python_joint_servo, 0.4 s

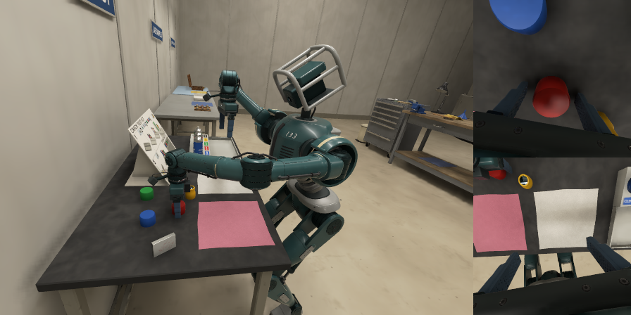R joints 133 36 -95 110 -50 97 -105, 334 -112 277, 0 0 -100, 0 -100 0, 110. L joints 93 10 -102 65 -81 81 -136, 548 36 18, -1 0 -100, -16 -99 1, 78. Torso joints 284. Base. Camera 605 741 541, -33 -86 -40, -94 33 8
right.servo_j([2.317, 0.628, -1.656, 1.924, -0.881, 1.693, -1.827])
right.gripper.move(0.110)
left.servo_j([1.626, 0.173, -1.787, 1.126, -1.420, 1.411, -2.371])
left.gripper.move(0.078)
torso.move(0.284)
base.move(0.000, 0.000, 0.000)

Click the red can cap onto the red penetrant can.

left.gripper.move(0.071)
